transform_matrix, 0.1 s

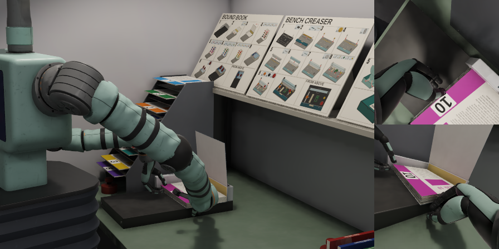R 547 -11 846, 4 58 -81, 89 35 29, 5, tips 13 30 105, 18 48 106, 3 48 105. L 529 152 895, 75 -14 -64, 63 -11 77, 9, tips 12 -30 104, 17 -52 105, 2 -52 106. Base. Camera -561 -1433 1507, 59 78 -20, 80 -60 0
right matrix: -0.453 0.891 0.035 0.547 0.736 0.351 0.579 -0.011 0.504 0.288 -0.814 0.846; gripper: 0.005; thumb: 0.013 0.030 0.105; index: 0.018 0.048 0.106; middle: 0.003 0.048 0.105
left matrix: 0.177 0.633 0.754 0.529 0.984 -0.113 -0.136 0.152 -0.001 0.766 -0.643 0.895; gripper: 0.009; thumb: 0.012 -0.030 0.104; index: 0.017 -0.052 0.105; middle: 0.002 -0.052 0.106
base: 0.000 0.000 0.000

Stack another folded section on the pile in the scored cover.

right matrix: -0.456 0.890 0.031 0.548 0.732 0.355 0.581 -0.007 0.506 0.287 -0.813 0.847; gripper: 0.010; index: 0.020 0.058 0.108; middle: 0.003 0.049 0.105
left matrix: 0.176 0.635 0.753 0.530 0.984 -0.113 -0.135 0.151 0.000 0.765 -0.645 0.894; gripper: 0.011; thumb: 0.012 -0.027 0.104; index: 0.017 -0.051 0.105
base: 0.000 0.000 0.001
